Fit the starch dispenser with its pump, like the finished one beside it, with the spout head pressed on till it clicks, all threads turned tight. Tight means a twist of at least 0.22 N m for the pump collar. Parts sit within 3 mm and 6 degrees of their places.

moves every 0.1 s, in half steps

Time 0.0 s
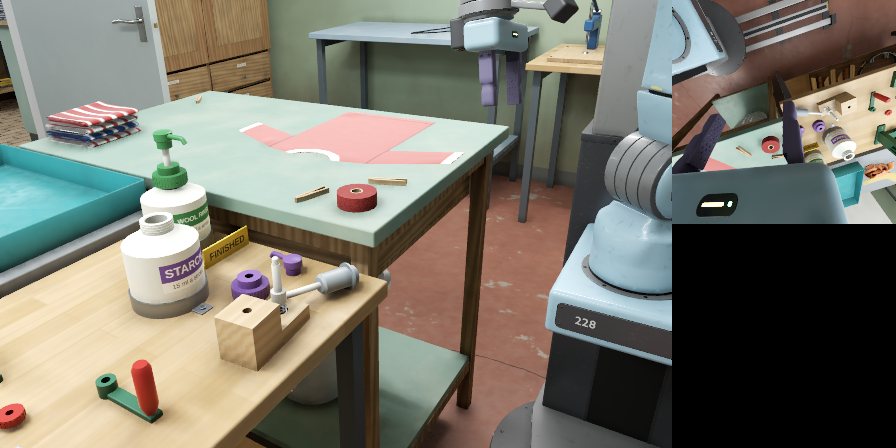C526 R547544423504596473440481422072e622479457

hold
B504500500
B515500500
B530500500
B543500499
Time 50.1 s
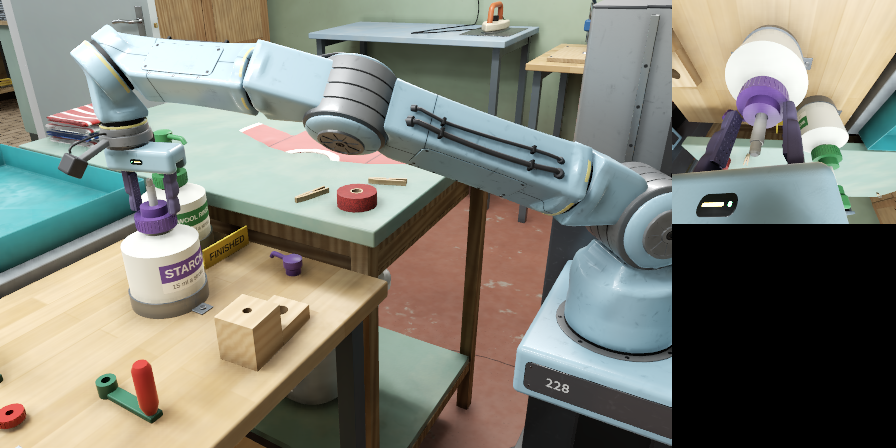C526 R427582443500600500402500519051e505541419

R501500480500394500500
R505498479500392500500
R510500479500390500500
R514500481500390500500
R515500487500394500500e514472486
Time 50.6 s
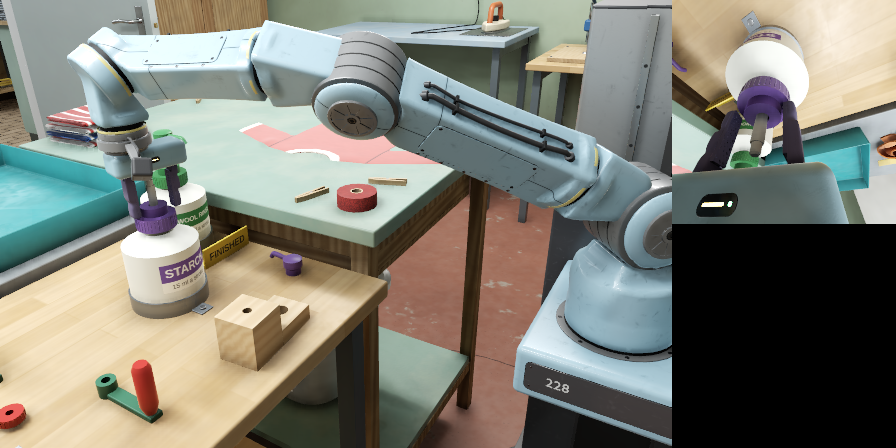C526 R429582438500600500433500426051e508534417

R518500491500392500500
R520500494500392500500
R521498495500396500500
R517500501500416500500
R512500504500440500500
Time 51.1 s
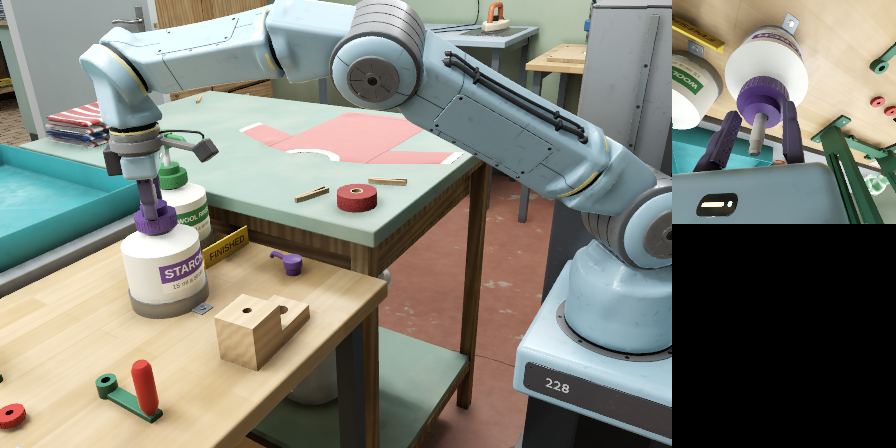C526 R434582436500600500521499402051e513526417

R504502507500466500500
R499502506500490500460
R498502504500500500460
R499500503500502500460
R501500502500500500460
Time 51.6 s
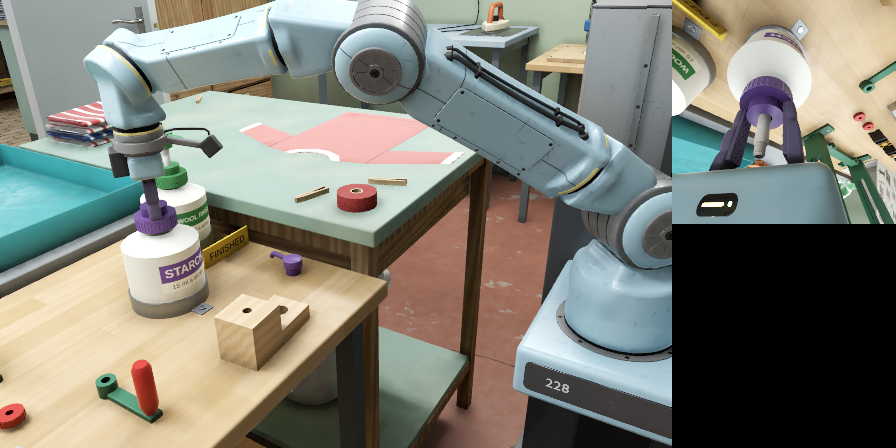C526 R434583437501600499536499407037e513525418

hold
hold
R500500500500506500500
R497500499500524500500
R493500500500544500500
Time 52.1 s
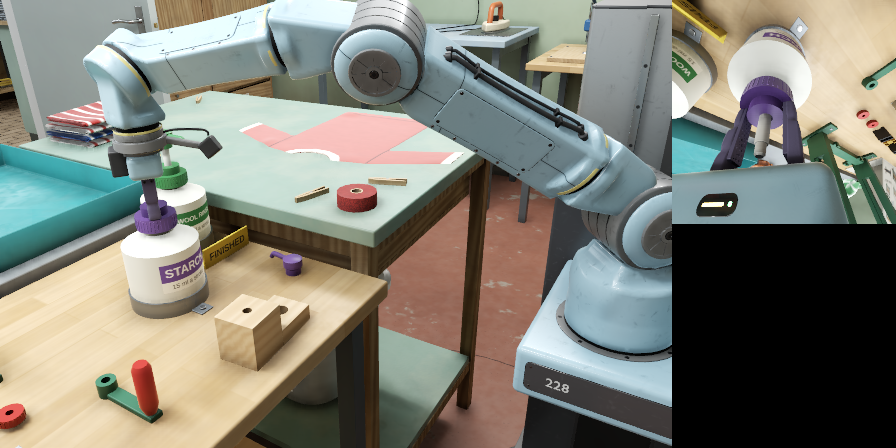C526 R434583437500600499529499404037e513526418

R488500501502572499500
R487500502502594499500
R484500506502600499500
R486500507502604499500
R488500511503604501500
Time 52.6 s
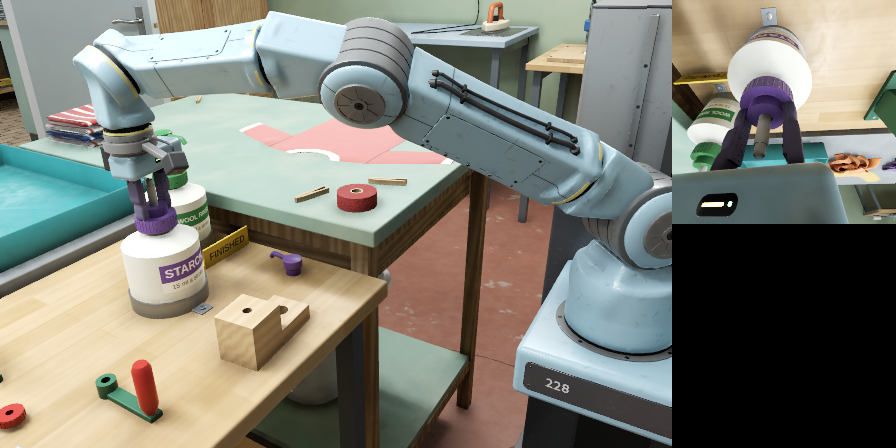C526 R430583438501600499449499414037e509533416

R489500512502604499500
R491500516502604499500
R494500516502604499500
R497500517502602499500
R499500517502602499500
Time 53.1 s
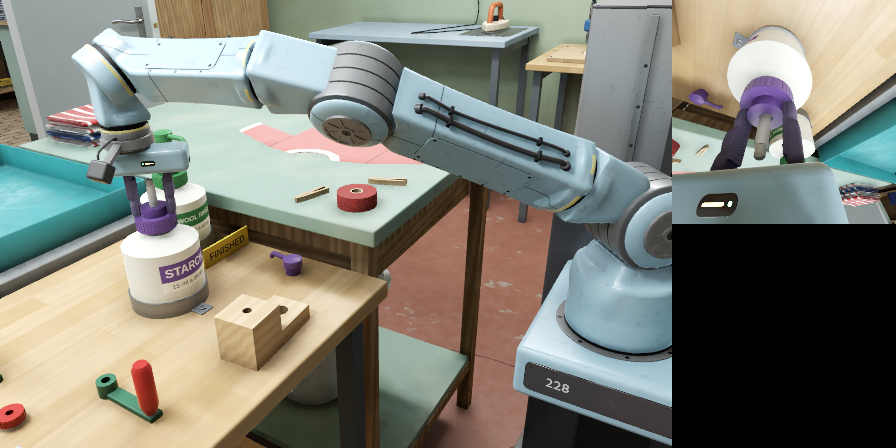C526 R428583442500600499400500495037e506538417

R504500517501602497500e491520494
R506500516501602497500
R509500513501602497500
R511500512501602497500
R511500509501596497500
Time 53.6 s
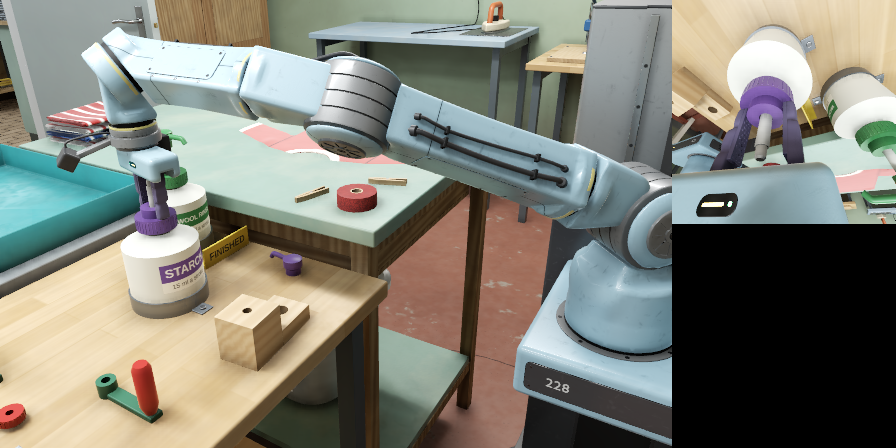C526 R430583446500600500438500579037e505541413

R512500507499586498500
R511500505499570498500
R507500503499558498500
R507500503500552500500
R506500501500552500500
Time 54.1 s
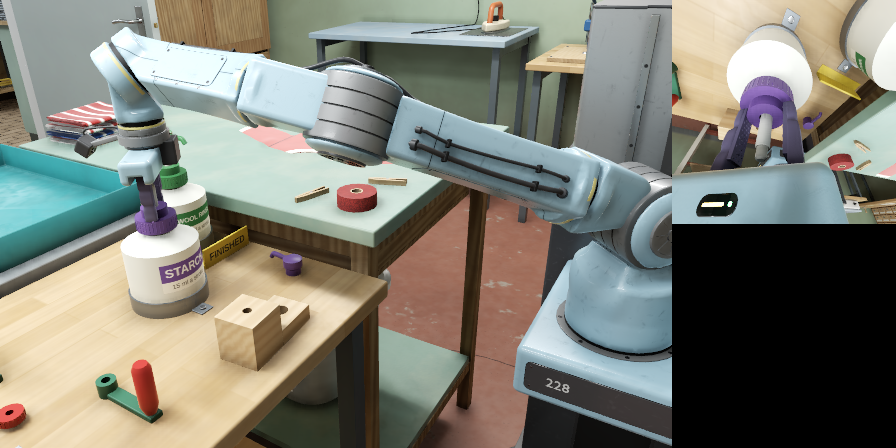C526 R433583446501600500493500600037e505542409

R507500500500552500500
R507500500500552500500
R507500500500554500500
R508500497500552500500e496516483
R506500498500534500500
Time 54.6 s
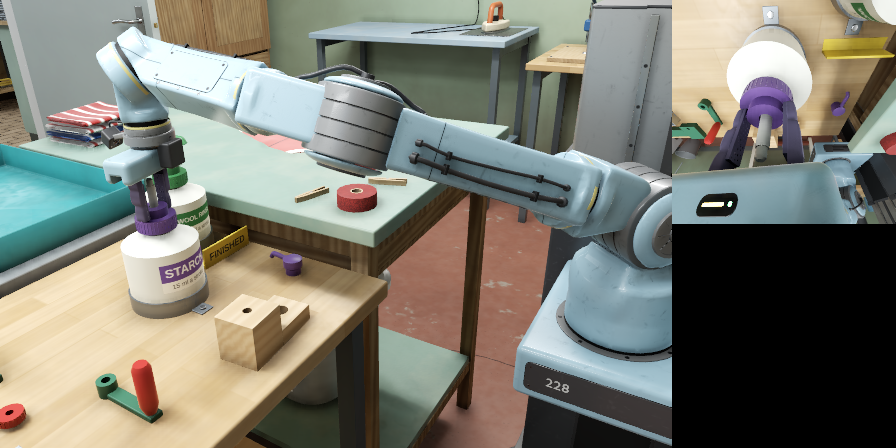C526 R435583446500600500542500591038e505545405

R502502499
hold
hold
R500502500500502500519
hold
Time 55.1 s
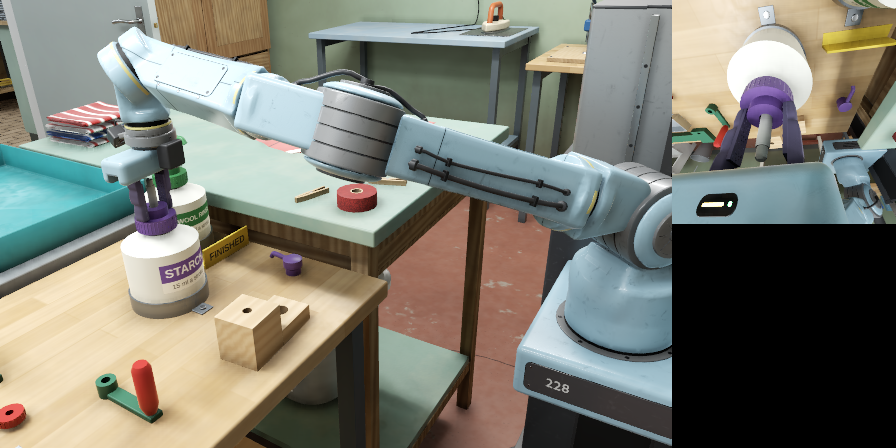C526 R435583446500600500547500589037e505545405

hold
R500500500
hold
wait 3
R507494503
R517488503500500500497
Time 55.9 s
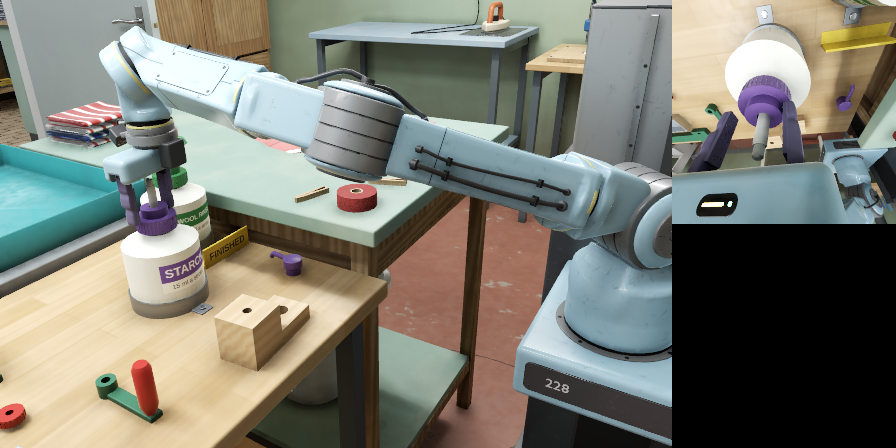C526 R436583446500600500547500588056e505545404

R535478491
R557478477499496498500
R579496471497492492500
R591524475495488489500
R596542481494486487500
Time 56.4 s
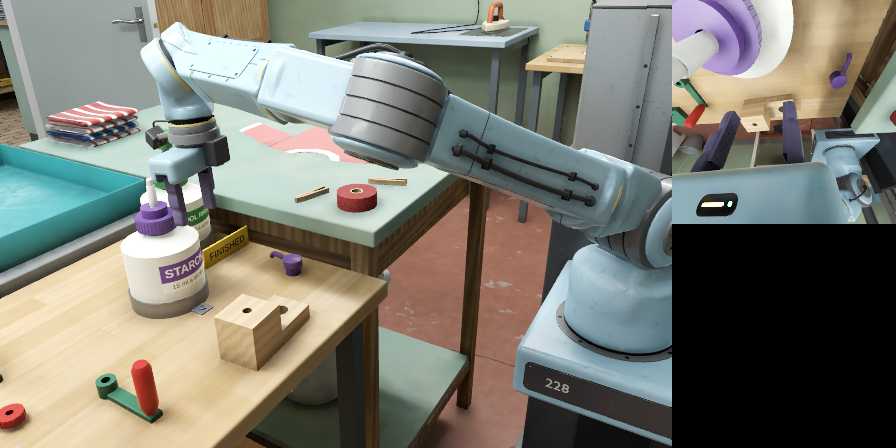C526 R455583441505600497541500591053e513536390

R595546491494484484500
R582552522495482482500
R562554553495480482500
R538552578494482484500
R520546588496484486500
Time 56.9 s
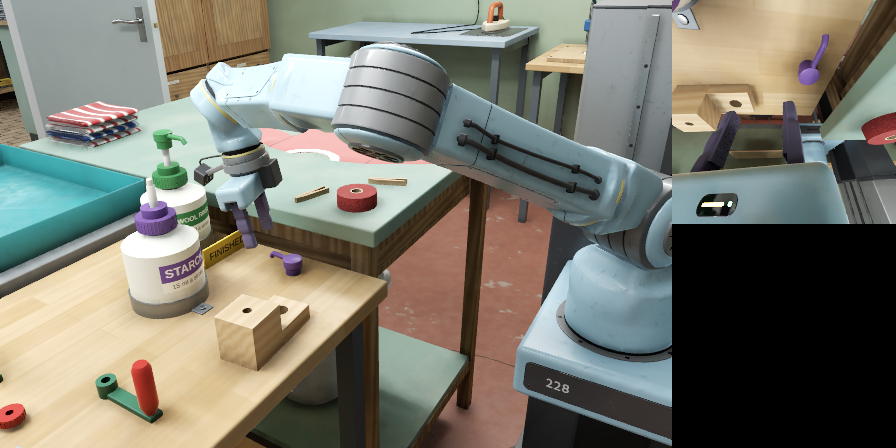C526 R472597453520598494526500597053e513534390

R511544582498486487500
R512542564497488488500
R513534537499492491500
R510522515499494496500
R507512500
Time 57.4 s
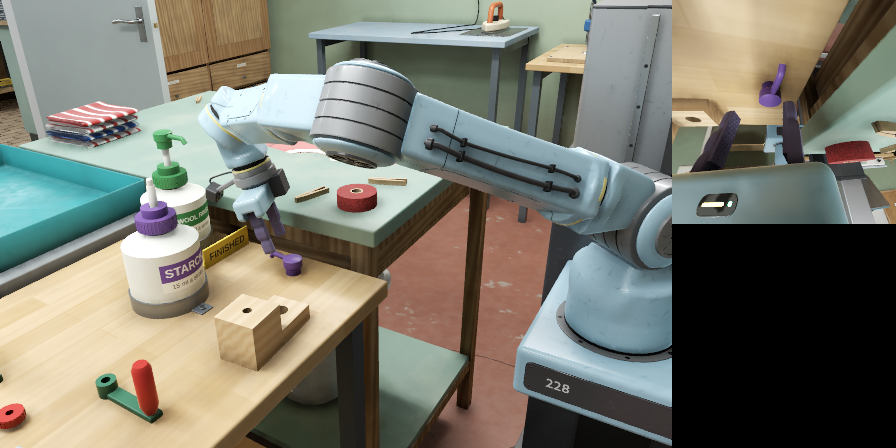C526 R475606464529596495517500599053e507540402

hold
hold
hold
hold
R503506498e497510492
R507514496
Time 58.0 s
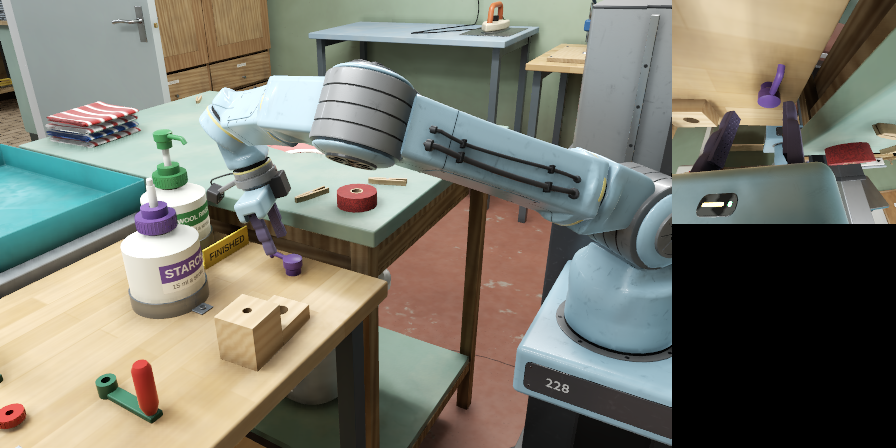C526 R475606464529596495517500599053e507541401

R513524494
R519528492502502499500
R518530491
R516528492500500500500
R513522494
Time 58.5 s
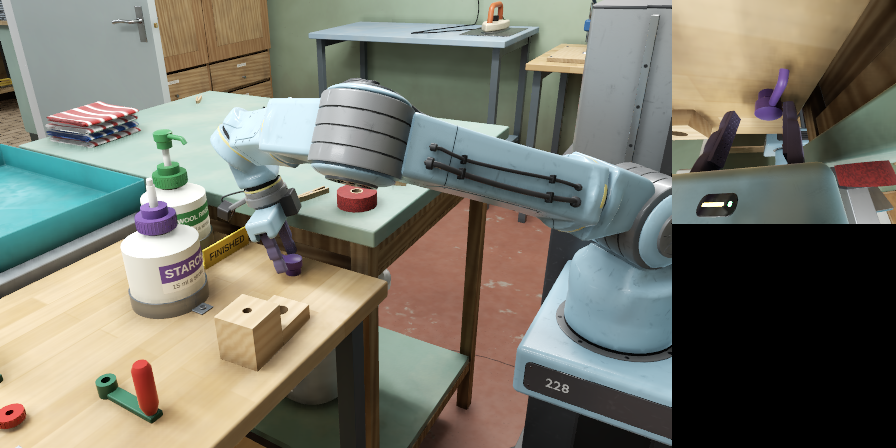C526 R480614462529596495518499598053e507544397

R508514494
R505508497
R502502499
hold
R500500500500500500460
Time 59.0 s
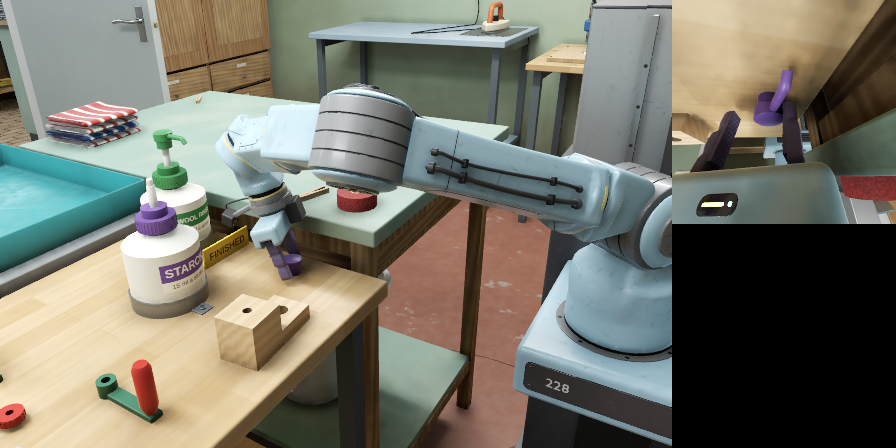C526 R481616461529596495517500598053e507545396

R500500500500500500460
R500500500500500500460
R500500500500500500462
hold
hold
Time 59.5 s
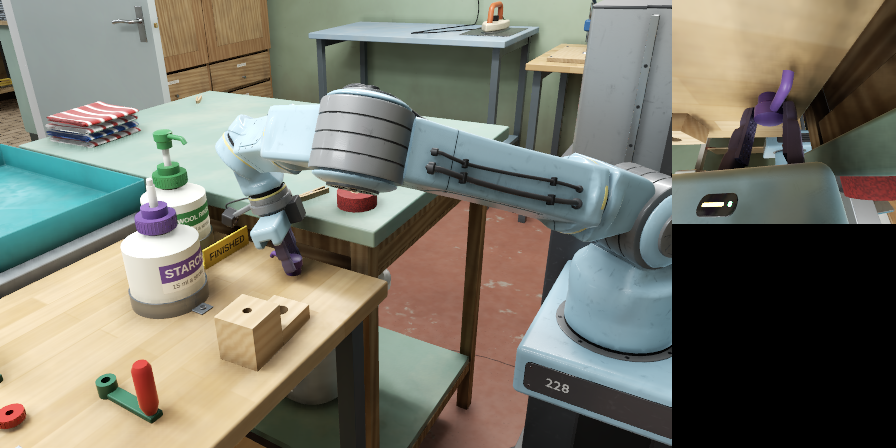C526 R481616461529596495517500598030e507545395

hold
hold
R500488500
R500474500500498500500
R501458502500484500500
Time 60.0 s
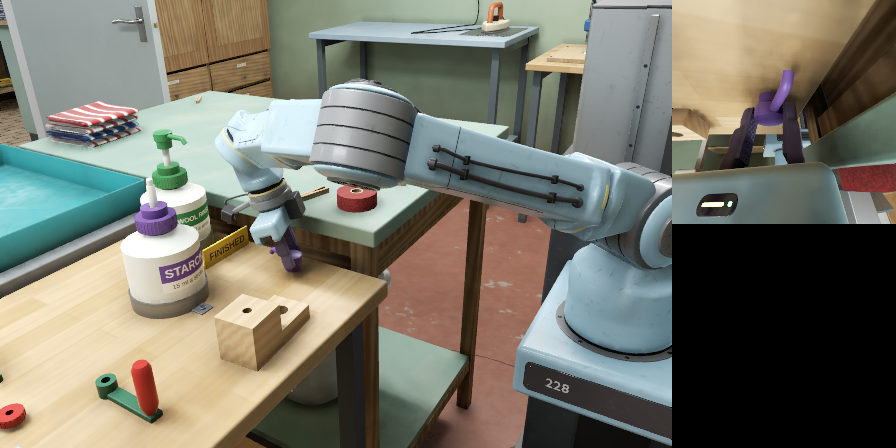C526 R481613461529596495517500599030e507543396

R499448503500470500500
R499448503500458500500
R499456503500448500500
R498460501500444500500
R498460501500444500500
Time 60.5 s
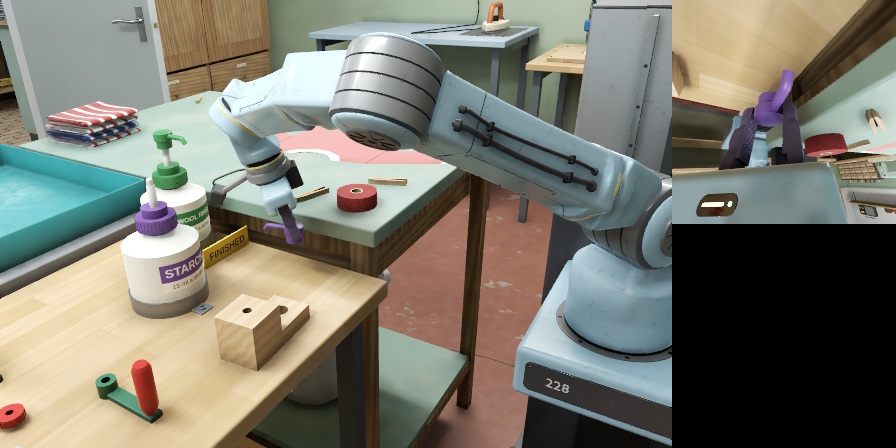C526 R481601462528596506481500598030e514531394

R493462500500446500500
R487466499502446499500
R483470497502444499500
R481472493500444500500
R477472491500446500500
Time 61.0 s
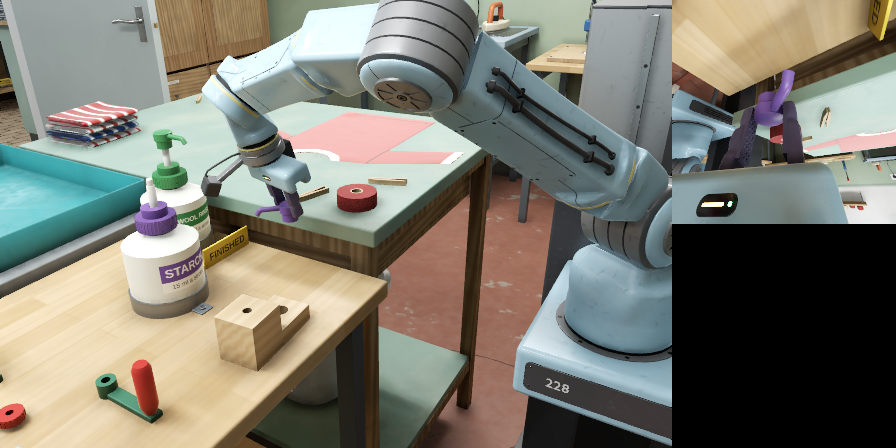C526 R477591461521596521430500572030e521521393

R474472491500446500500
R473474492500446500500
R473474492500446500500
R471474488500446500500
R471476488500446500500
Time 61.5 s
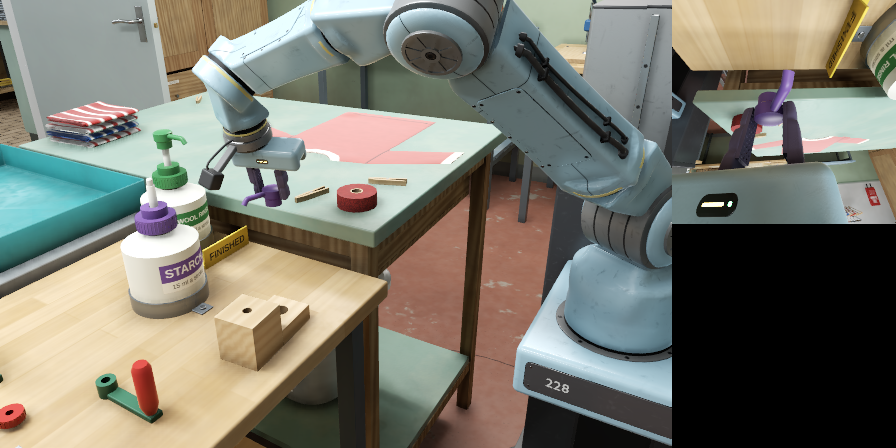C526 R470584459508596528404500528030e527513395

R471478488500444500500
R469476487500444500500
R468476488501444502500
R468478488501446502500
R468478485500446500500
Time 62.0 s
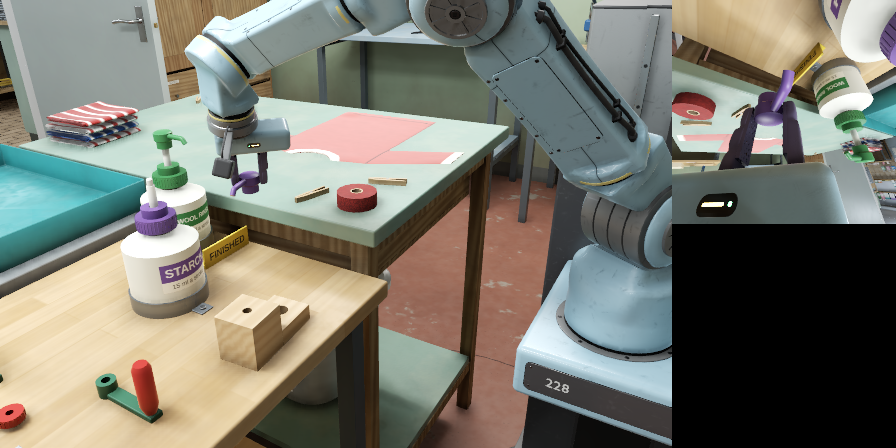C526 R461578455493595529403500475030e533507399

R467478483500446500500
R466478485500446500500
R466478485498446501500
R467478483498444501500
R467478483500444500500
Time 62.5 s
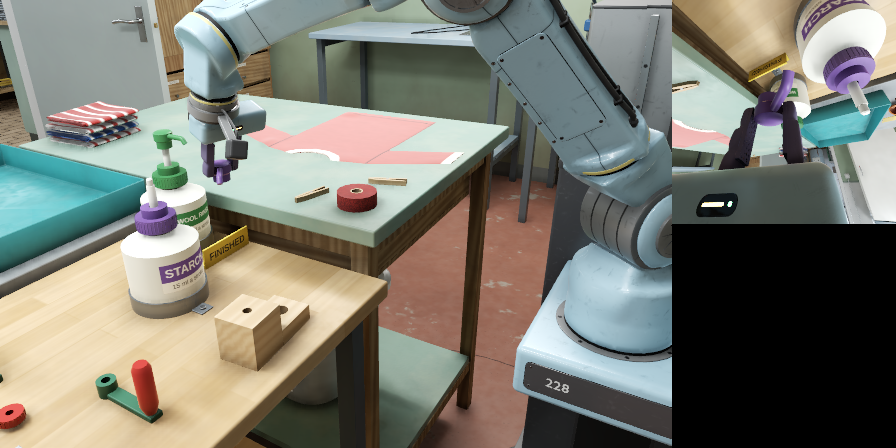C526 R452572451479596521428500430030e535503407

R467478483500446500500
R467480483500446500500
R469480482500444500500
R469480482500446500500
R470482484498452501500
